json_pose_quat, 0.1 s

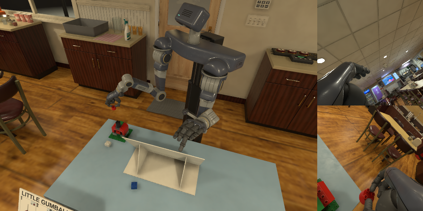R 441 -287 167, 0 0 -100, 80 -59 0, 8, tips 18 31 107, 18 62 108, 7 45 65, -10 42 57, -21 41 52. L 467 390 448, 89 24 -38, -36 -9 -93, 96, tips 15 12 123, 21 -106 124, 4 -106 125, -13 -107 122, -28 -104 102. Base. Camera 797 681 955, -49 -62 -61, -80 60 3
{"right": {"position": [0.441, -0.287, 0.167], "rotation": [0.000, -0.893, -0.451, 0.001], "gripper": 0.008, "thumb": [0.018, 0.031, 0.107], "index": [0.018, 0.062, 0.108], "middle": [0.007, 0.045, 0.065], "ring": [-0.010, 0.042, 0.057], "little": [-0.021, 0.041, 0.052]}, "left": {"position": [0.467, 0.390, 0.448], "rotation": [0.444, -0.658, 0.505, -0.339], "gripper": 0.096, "thumb": [0.015, 0.012, 0.123], "index": [0.021, -0.106, 0.124], "middle": [0.004, -0.106, 0.125], "ring": [-0.013, -0.107, 0.122], "little": [-0.028, -0.104, 0.102]}, "base": [0.000, 0.000, 0.000]}

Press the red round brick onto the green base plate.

{"right": {"position": [0.442, -0.287, 0.167], "gripper": 0.000, "thumb": [0.018, 0.034, 0.105], "index": [0.019, 0.058, 0.106], "middle": [0.007, 0.045, 0.064]}, "base": [0.008, 0.037, -0.069]}
